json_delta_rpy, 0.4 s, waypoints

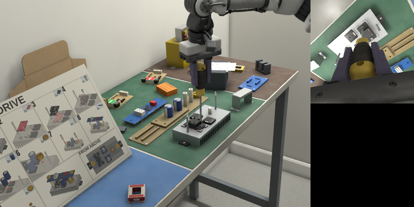R 599 212 199, 1 0 -100, 5 100 0, 31. Base. Camera -306 831 697, 79 -41 -46, -49 -87 -7

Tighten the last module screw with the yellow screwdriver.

{"arm": {"position": {"x": 2.3, "y": 1.4, "z": -4.0}, "rotation": {"roll": 0.1, "pitch": 0.7, "yaw": -53.5}, "grip": 0.20}}
